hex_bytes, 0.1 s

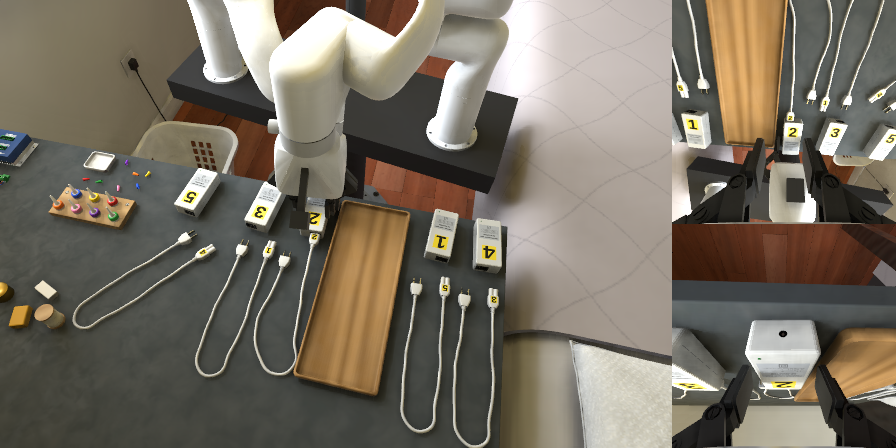R -46 762 560, -10 87 -49, 98 0 -21, 66. L -42 592 435, 0 100 1, -99 0 13, 40. Camera 1566, -1 83 55, 100 1 0

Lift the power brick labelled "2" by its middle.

81480081E80080080042282484081A7FA7F58368C3
